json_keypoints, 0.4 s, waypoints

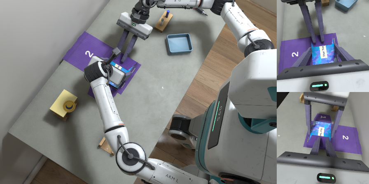R 515 -210 835, 16 66 -74, 97 -25 0, 23. L 513 -164 820, -13 -52 -84, -97 25 0, 99. Base. Camera 380 318 1940, 2 -34 -94, -95 -29 9
{"right": {"points": [494.8, -289.1, 923.4, 493.6, -205.1, 835.0, 535.5, -215.7, 834.9]}, "left": {"points": [528.8, -102.2, 921.3, 455.2, -149.6, 819.8, 570.8, -179.3, 820.1]}, "base": [0.0, 0.0, 0.000]}

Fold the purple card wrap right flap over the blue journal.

{"right": {"points": [494.4, -294.0, 906.6, 493.6, -206.2, 821.8, 536.4, -217.1, 821.7]}, "left": {"points": [528.5, -102.6, 912.9, 459.8, -150.5, 811.0, 565.8, -177.7, 811.1]}}
